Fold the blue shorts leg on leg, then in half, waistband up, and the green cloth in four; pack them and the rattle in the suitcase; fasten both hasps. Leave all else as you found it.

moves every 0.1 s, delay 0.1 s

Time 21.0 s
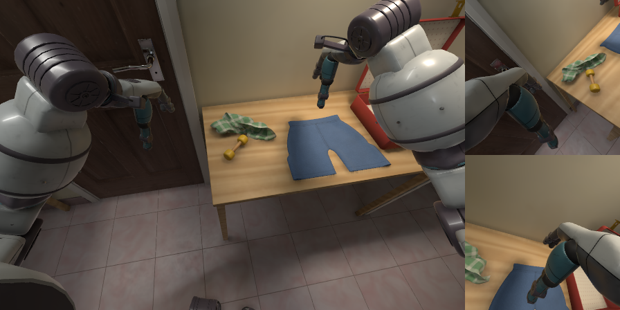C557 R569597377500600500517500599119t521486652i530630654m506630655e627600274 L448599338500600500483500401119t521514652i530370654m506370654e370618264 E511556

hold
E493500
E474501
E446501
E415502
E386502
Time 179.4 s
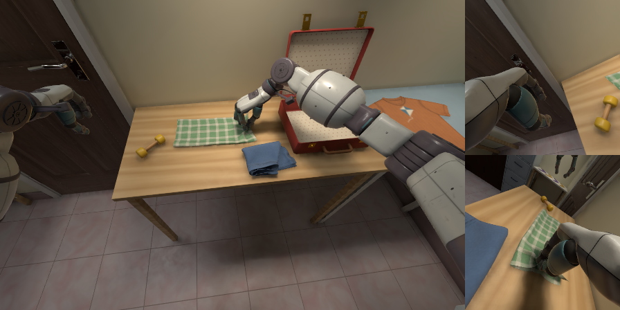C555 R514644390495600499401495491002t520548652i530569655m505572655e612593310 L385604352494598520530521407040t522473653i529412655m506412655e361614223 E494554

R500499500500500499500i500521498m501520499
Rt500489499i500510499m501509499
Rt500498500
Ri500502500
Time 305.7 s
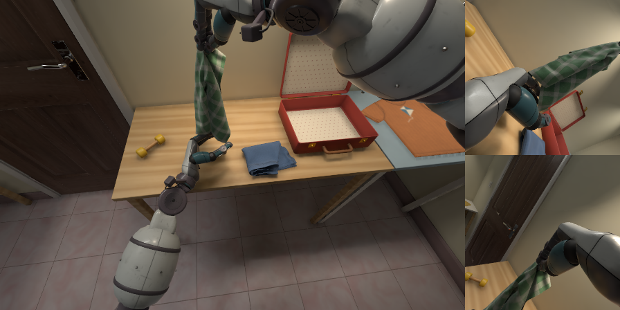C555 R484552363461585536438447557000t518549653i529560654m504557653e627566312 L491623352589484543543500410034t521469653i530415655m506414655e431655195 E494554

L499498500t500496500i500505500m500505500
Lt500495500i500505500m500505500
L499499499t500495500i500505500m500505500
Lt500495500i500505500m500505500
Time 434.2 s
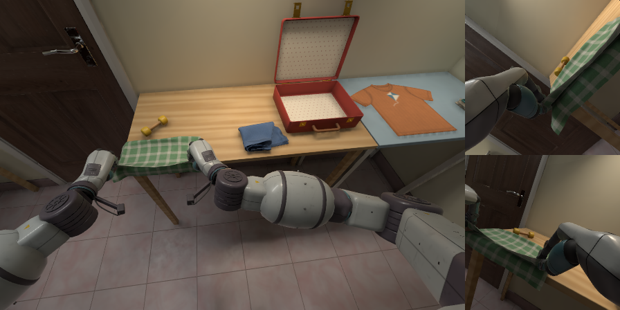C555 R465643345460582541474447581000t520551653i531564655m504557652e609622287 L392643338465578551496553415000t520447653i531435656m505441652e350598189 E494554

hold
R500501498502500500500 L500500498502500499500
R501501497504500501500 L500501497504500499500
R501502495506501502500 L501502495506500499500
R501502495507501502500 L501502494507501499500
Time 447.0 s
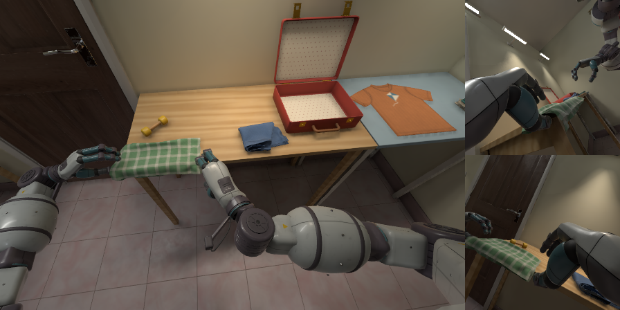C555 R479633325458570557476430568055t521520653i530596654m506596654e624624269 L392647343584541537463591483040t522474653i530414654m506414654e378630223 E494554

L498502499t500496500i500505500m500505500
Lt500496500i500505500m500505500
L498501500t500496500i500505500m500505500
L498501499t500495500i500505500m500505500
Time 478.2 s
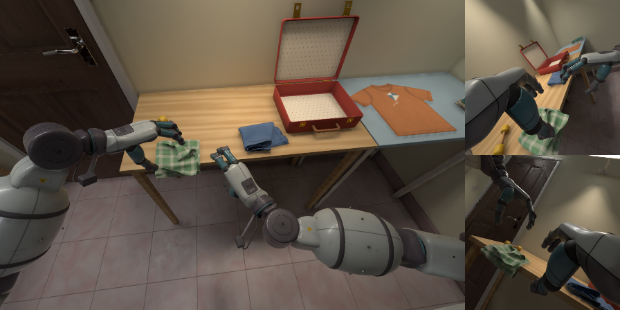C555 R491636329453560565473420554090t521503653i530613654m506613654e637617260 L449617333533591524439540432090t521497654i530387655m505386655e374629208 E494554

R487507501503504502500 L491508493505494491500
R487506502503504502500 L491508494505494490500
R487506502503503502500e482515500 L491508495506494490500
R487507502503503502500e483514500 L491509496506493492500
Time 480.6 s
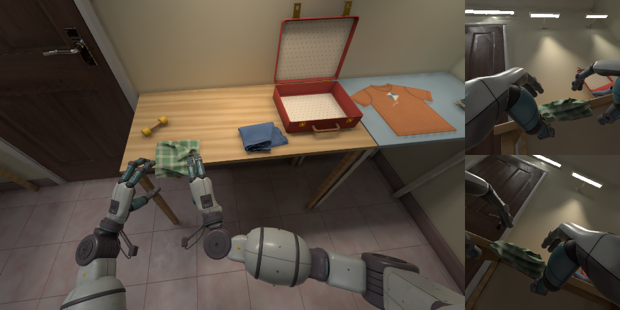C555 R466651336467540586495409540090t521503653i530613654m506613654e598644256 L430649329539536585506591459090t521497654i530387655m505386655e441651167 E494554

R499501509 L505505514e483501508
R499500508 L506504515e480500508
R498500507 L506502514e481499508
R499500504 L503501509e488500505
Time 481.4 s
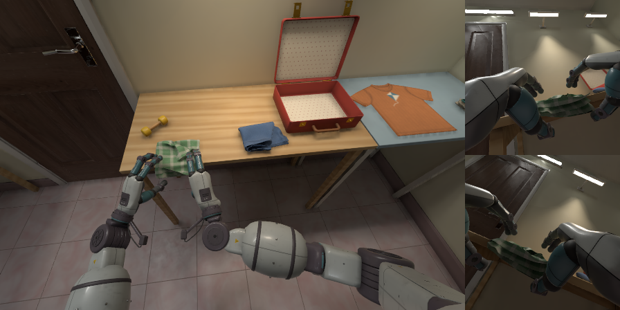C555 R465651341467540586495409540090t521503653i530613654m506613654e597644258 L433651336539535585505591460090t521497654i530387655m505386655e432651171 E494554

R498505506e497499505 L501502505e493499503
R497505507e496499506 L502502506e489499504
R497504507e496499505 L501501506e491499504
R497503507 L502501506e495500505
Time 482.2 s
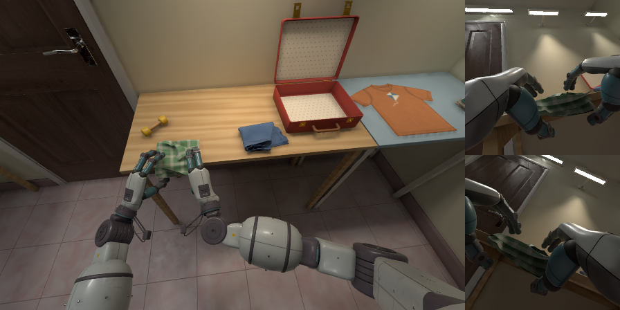C555 R463654347467539586495409540090t521503653i530613654m506613654e594644261 L434652341539535585505591460090t521497654i530387655m505386655e428651176 E494554

R497500510 L502499508
R498500508 L501498507
R499498506 L501498505
R499497504 L501498503
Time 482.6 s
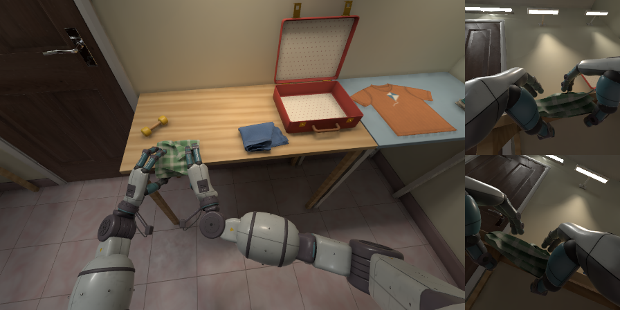C555 R462654350467540586494409540090t521503653i530613654m506613654e592644263 L435651344539535585505591460090t521497654i530387655m505386655e428652178 E494554

R499496503 L501497502
R500494502 L500495502
R500492501 L500494502
R500492500 L500493501
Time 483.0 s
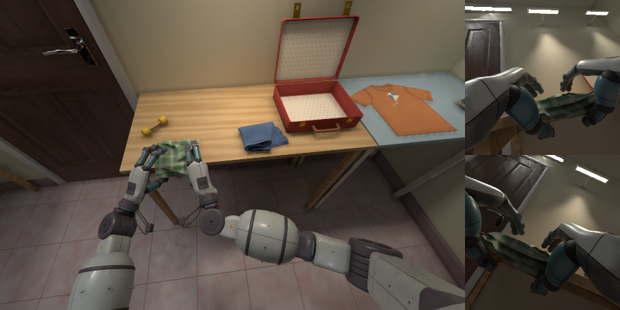C555 R462651351467540586495409540090t521503653i530613654m506613654e592643264 L435650346539535585505591460090t521497654i530387655m505386655e426652179 E494554

R500492500 L500493500
R500493500 L500494500
R500494499e501498503 L500496499
R500494497e502498502 L501496498
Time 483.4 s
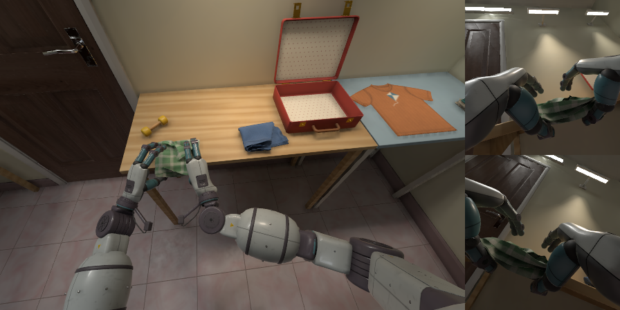C555 R462648351467540586495409540090t521502653i530613654m506613654e593643264 L435647346539535585505591460090t521497654i530387655m505386655e424651178 E494554

R501495495e502500500 L501496497
R501496494 L501495496
R501495493 L501495496
R501495494t501501501 L500495497
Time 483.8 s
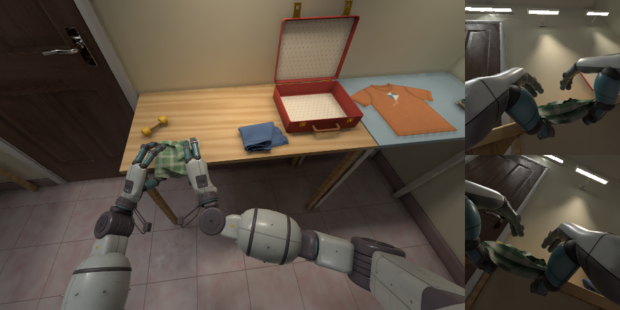C555 R462646349467540586494409540092t521501653i530613654m506613654e594643264 L435645344539535585505591460090t521497654i530387655m505386655e424650177 E494554

R501495495t501503501 L500496497
R500495495 L500496497
R500494495 L501495497
R500494495t500503500 L500495497
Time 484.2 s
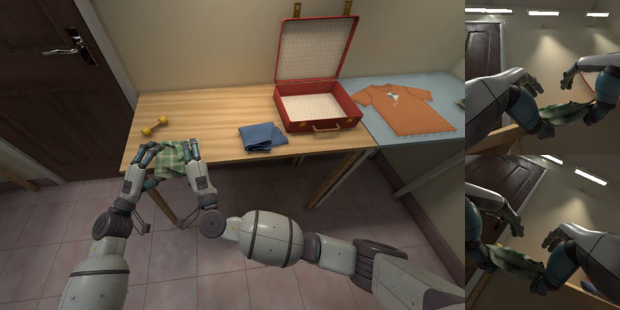C555 R462644347467540586494409540091t522502653i530613654m506613654e595643262 L435643343539535585505591460090t521497654i530387655m505386655e422650175 E494554

R501495496t500503500 L500495497
R500496497t499500500 L500495498
R500495498 L501495498
R500494498 L501496499
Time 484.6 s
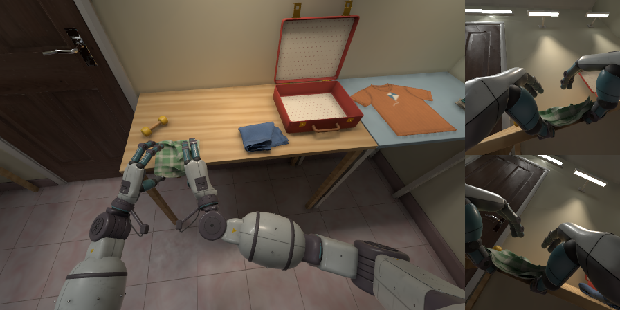C555 R463642345467540586494409540089t521504653i530613654m506613654e595643262 L435641342539535585505591460090t521497654i530387655m505386655e421649174 E494554

R500494499t500499500 L500496499
R500495500 L500496500
R500495500 L500496500
hold
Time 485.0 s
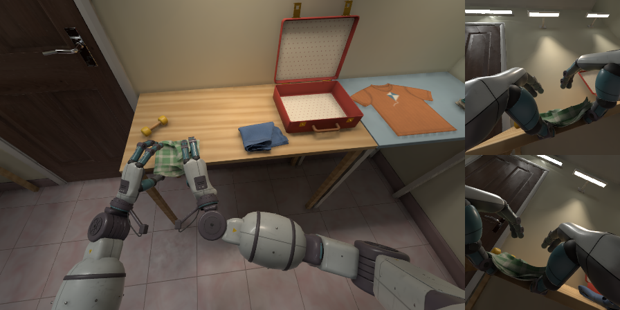C555 R463639345467540586494409540090t521503653i530613654m506613654e595643262 L436639342539535585505591460090t521497654i530387655m505386655e420649174 E494554

hold
hold
R500501500t500501500i500497500m500498500 L500501499t500501500m500502500e504500499
R500502499t500504500i500494500m500495500 L500502499t500498500i500503500m500505500e504500499
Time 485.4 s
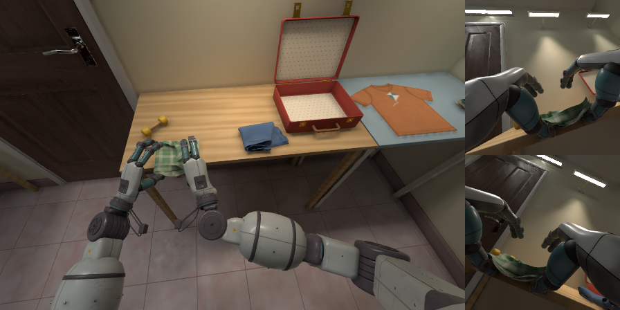C555 R463639345467540586494409540090t521503653i530613654m506613654e595643262 L436639342539535585505591460090t521497654i530387655m505386655e420649174 E494554

R500502499 L500502499e503500499
R500503499t500504500i500494500m500495500 L500502499i500503500m500505500e502501499
R500503499t500504500i500494500m500495500 L500502499t500498500i500503500m500505500e502501499
R500503498t500504500i500494500m500495500 L500503499i500503500m500505500e502500499
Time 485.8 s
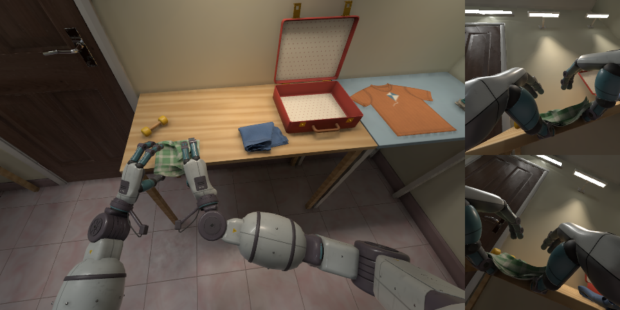C555 R463640344467540586495409540079t521507653i530606654m506607654e595643261 L436640341539535585505591460084t521496654i530390655m506392655e421649173 E494554

R501502499t500504500i500495500m500495500 L500502499t500498500i500503500m500505500e502500499
R501503499t500504500i500495500m500495500 L500502499t500498500i500504500m500505500e502500499
R500503499t500504500i500495500m500495500 L500503499t500498500m500505500e502501498
R500502499t500504500i500495500m500495500 L500503499t500497500i500504500m500505500e502500498
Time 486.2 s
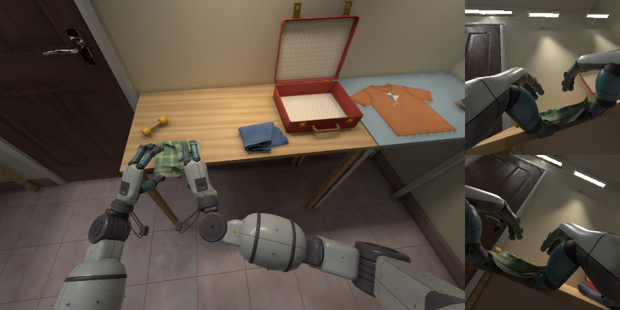C555 R463641344467540586495409540068t521511653i530599654m506600654e595643261 L436641341539535585505591460076t521494654i530395655m506399655e422649173 E494554

R500503499t500504500i500495500m500495500 L500503498i500504500m500505500e502500498
R500503499t500504500i500495500m500495500 Lt500497500i500504500m500505500e502500499
R500503498t500505500i500495500m500495500 L500502499t500497500i500504500m500505500
R500502499t500505500i500495500m500496500 L500502499t500497500i500505500m500505500
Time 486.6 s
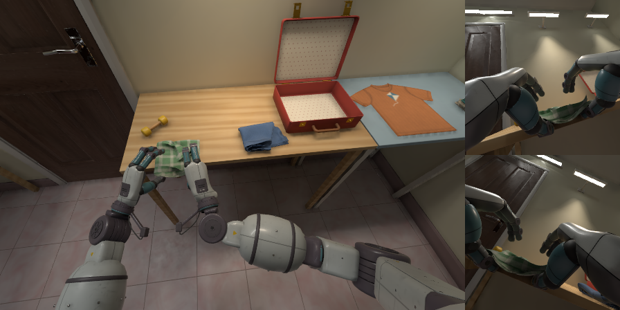C555 R463642344467540586494409540057t521516653i530592654m506594654e595643261 L436642340539535585505591460068t521491654i530400655m506405655e423649172 E494554

R500502499t500505500i500496500m500496500 L500503499t500496500i500505500m500506500
R500502499t500505500i500496500m500496500 L500503499i500506500m500506500
R500502499t500505500i500496500m500496500 L500503499t500496500i500506500m500506500
R501503499t500505500i500496500m500496500 L501502498t500495500i500506500m500506500
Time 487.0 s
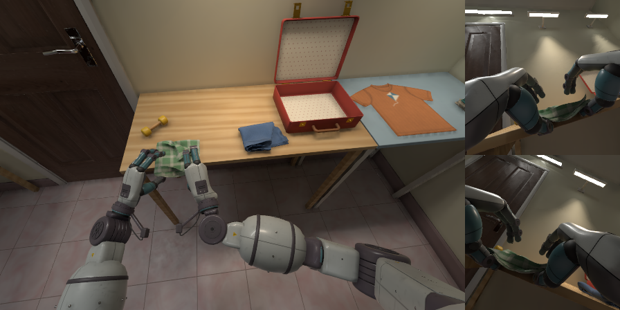C555 R463643343467540586494409540045t521522653i530587654m506589654e595644260 L436643340539535585505591460057t521487654i530406655m506412655e424649172 E494554

R501503499t500505500i500496500m500496500 L501502498t500495500i500506500m500506500
R500502499t500505500i500496500m500496500 L500502499t500494500i500506500m500506500
R500502499t500505500i500496500m500496500e500499502 L500502499t500494500i500507500m500506500
R500502499t500505500i500496500m500496500e500499502 L500502499t500493500i500507500m500506500
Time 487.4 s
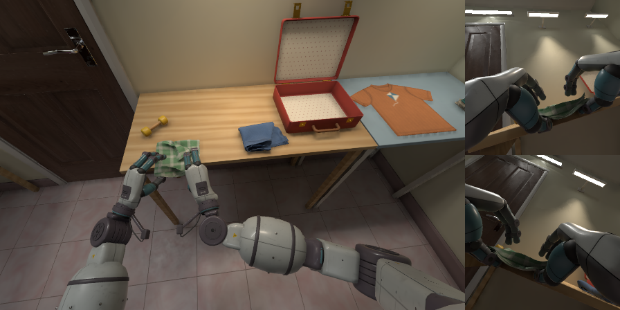C555 R463644343467540586495409540034t522528653i530582654m506584654e596644260 L436644339539535585505591460043t521480654i530414655m506420655e425649172 E494554

R500502499t500505500i500495500m500496500e500500501 L500503499t500493500i500507500m500506500
R500503499t500505500i500495500m500496500 L500503499t500493500i500507500m500506500
R501503499t500505500i500495500m500496500 L501502498t500493500i500507500m500506500
R501502499t500505500i500495500m500496500 L501502499t500493500i500507500m500506500
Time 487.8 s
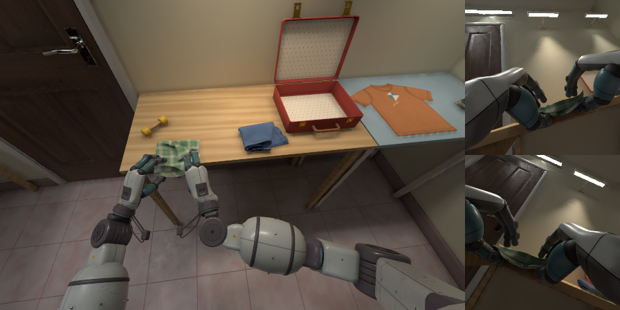C555 R463645342467540586494409540023t522534654i530576655m506579654e596643260 L436645338539535585505591460026t521472654i530423655m506428655e426649171 E494554

R500502499t500506500i500495500m500496500 L500502499t500492499i500507499m500506499
R500503499t500506500i500495500m500496500 L500502499t500492499i500507499m500506499
R500503499t499506500i500495500m500496500 L500502499t500493500i500506500m500506500
R501503499t499506500i500495500m500496500 L500502499t500495500i500505500
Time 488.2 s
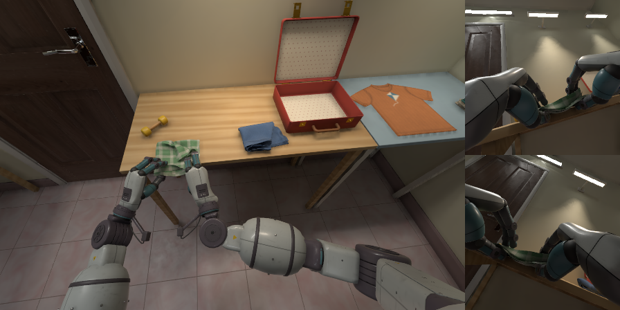C555 R464646342467540586494409540011t522541654i530570655m506574654e596644259 L436646338539535585505591460009t521463653i530432654m506435654e427649171 E494554

R501503499t500506500i500494500m500495500 L500503499t500495500i500505500m500504500
R500503499t500506500i500494500m500495500 L500503499t500494500i500506499
R500502499t500506499i500494499m500495500 L500502499t500494500
R500502499t500508499m500495500 L500502498t500493499
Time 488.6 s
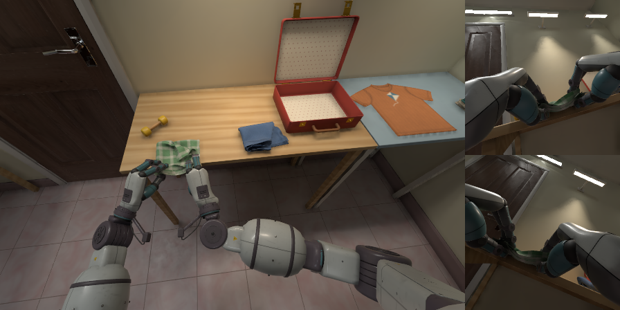C555 R464648341467540586495409540001t521545654i530566656m506568655e596644259 L436647337539535585505591460001t521459654i530437655m506438655e427649170 E494554

Rt500504499i500496499m500495500 Lt501490497i500506498m500504498
Rm500494500 Lt502477492i499515494m501508495
Rt501512497i500491497m500497498 Lt504466486i498523490m502513493
Rt502526491i499483493m500493495 Lt504463484i498525488m502514492
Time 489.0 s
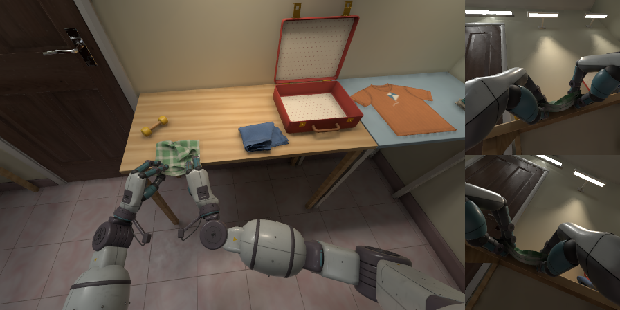C555 R464648341467540586495409540000t521544655i530565656m506565656e596644259 L436647337539535585505591460000t522457654i530437655m506438655e427649170 E494554

Rt504539484i498475489m501489493 Lt504463484
Rt505541481i497473487m501488493
Rt505540482
Lm496513493
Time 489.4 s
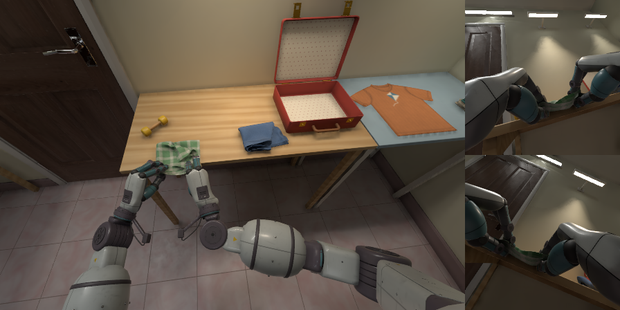C555 R464648341467540586494409540000t520547654i531565656m505565655e596644259 L436647337539535585505591460000t522457654i529438655m511438655e427649170 E494554

hold
hold
Lt505463484
hold
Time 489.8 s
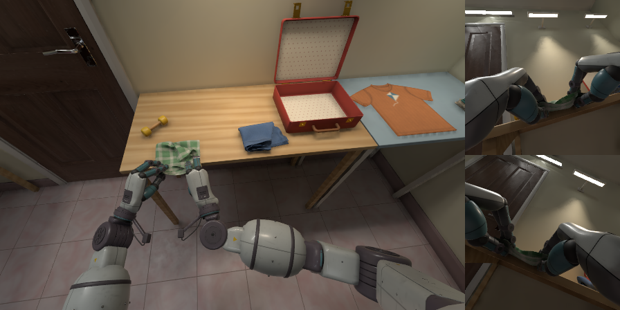C555 R464648341467540586494409540000t520547654i531564656m505565655e596644259 L436647337539535585505591460000t521457654i529437655m504439655e427649170 E494554

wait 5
R500496501 L500498501499500500500
R500492501499500499500 L499494501498500500500
R500489502498500499500 L499490502498500500500
R500488502497500500500 L499488502498500500500
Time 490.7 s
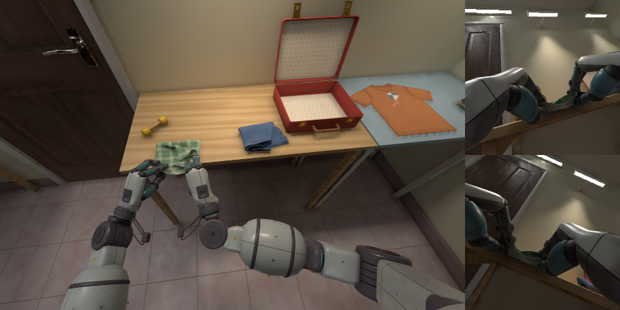C555 R464645341468541585494409541000t520547654i531564656m505565654e596644259 L436645337540537584505591458000t521457654i529437655m504440654e423648170 E494554

R500487503497500500500 L499487503497499500500
R499487503498500500500e500498505 L499487504497499499500
R499486505497500500500e499497507 L499487505497500499500
R499486506496500499500e499498507 L499486506497500500500
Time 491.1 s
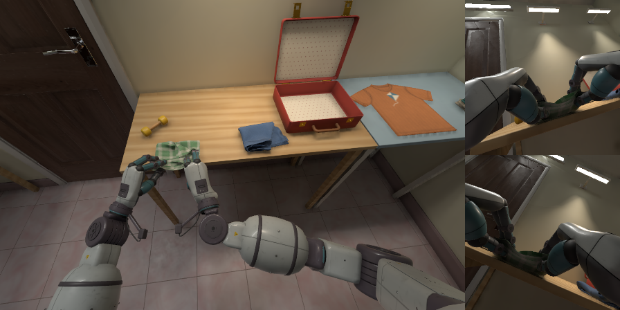C555 R463640342468544584494411545000t520547654i531564656m505565654e596643261 L436640339539539583506589455000t521456654i529437655m504440654e413645171 E494554

R499485508496500499500e498498507 L499486507496500500500
R499486510496500500500e497498508 L499486509495500500500
R499484512496500500500e496497511 L499485512495500499500
R499485514495500499500e496496513 L498486514495500499500
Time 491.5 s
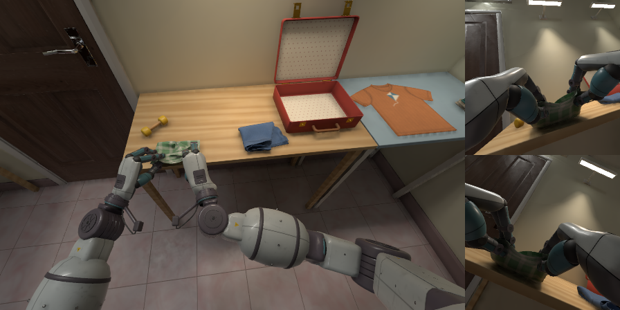C555 R463634346468549581493414550000t520547654i531564656m505565654e595642265 L435634343540545580506586449000t521456654i529437655m504440654e395639176 E494554

R498484516494500499500e495495514 L498485515495500500500
R498483516495500499500e494494515 L497484516495500500500
R498483516495500499500e494494516 L497484516495500500500
R499484516494500500500e494494517 L498484515494500500500
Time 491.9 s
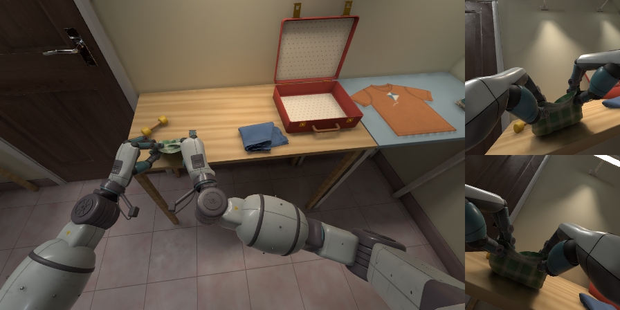C555 R462628353469556577492418556000t520547654i531564656m505565654e592640271 L435628349540550577507582443000t521456653i529437655m504440654e375627187 E494554

R499482516494500500500e494493518 L498483515494500500500
R499482516494500499500e493492519 L497483516494500499500
R498482516494500499500e493491520 L496483516494499499500
R498483516494500499500e492490520 L496483516494499500500
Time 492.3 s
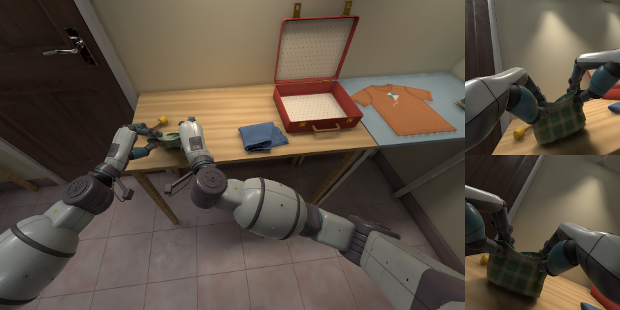C555 R461620359470563572491423564000t520547654i531564656m505565654e589636279 L434620356541555572509577436000t521456653i530436655m504440654e357611201 E494554

R499482516495500499500e493490519 L497483516494500500500
R499482515495500499500e493490519 L497483515494500500500
R499482513494500499500e493490519 L497482513494500500500
R500481512494500500500e493489518 L497481510494500500500
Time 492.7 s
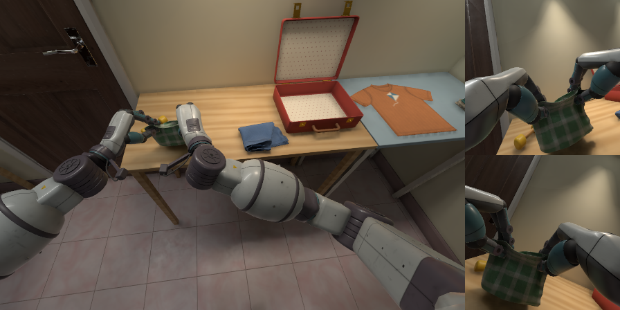C555 R460613366470569566490429569000t520547654i531564656m505565654e586632287 L433613362542561567510571430000t522456653i530436655m504440654e348596213 E494554

R500481510495500500500e494490516 L497481508495500500500
R501482508496500499500e494490515 L498482507496500500500
R501482507496501499500e494490514 L499482507496500500500
R502482507496501499500e494490514 L499482507496500500500
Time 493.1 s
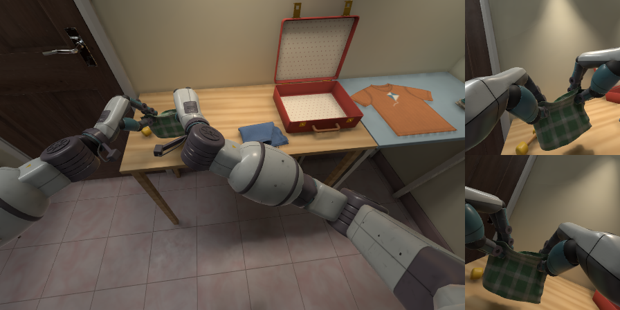C555 R459606370471574561489434574000t520547654i531565656m505565654e582628294 L432605366542565563510566425000t522456653i530436655m504441654e343585220 E494554

R502482506496500500500e495491513 L499482506496500500500
R502484505497500500500e496492512 L499484505497500500500
R503484505497500499500 L499484505497500500500
R503485504497500499500 L500485504497500500500
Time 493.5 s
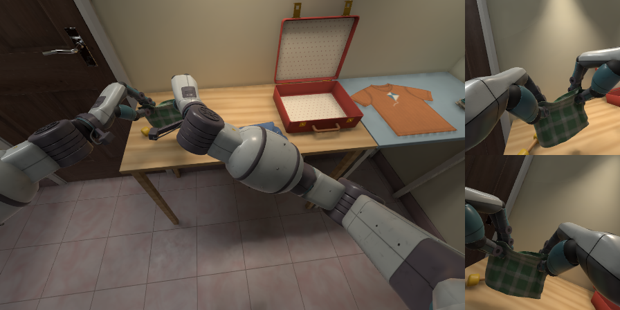C555 R460599372471577557489438578000t520547654i531565656m505564654e580624299 L433598368543568559511561422000t522456653i530436655m504441654e340578224 E494554

R503485504497500500500 L500485503498500500500
R503488503 L500487502498500500500
R502488502498501499500 L500488501498500500500
R503490502498501499500 L500490501498500500500
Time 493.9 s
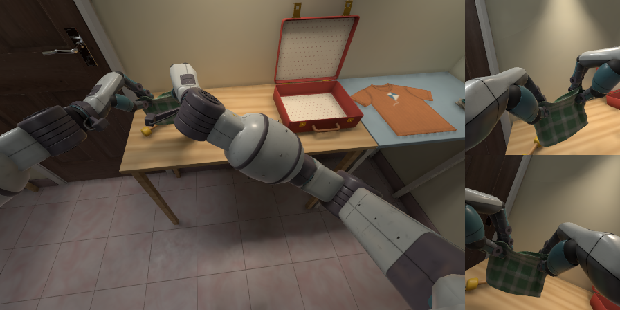C555 R460593373471579554489441580000t520547654i531565656m505564654e578622302 L433593369543570557511558420000t522456653i530436655m504441654e339573227 E494554

R502494502 L499494501
R502499501
hold
hold
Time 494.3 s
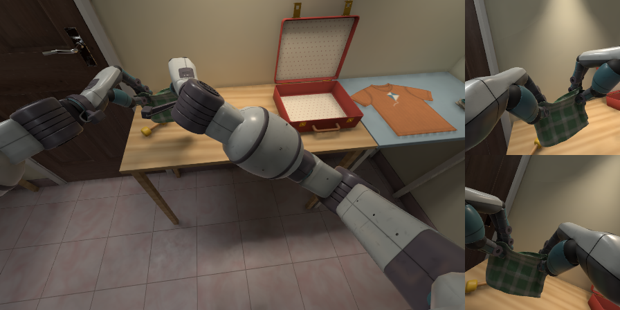C555 R460591373472580553489443581000t520547654i531565656m505564654e577621303 L433591369543571556511557419000t523456653i530436655m504441654e339572228 E494554

hold
hold
hold
B500499500
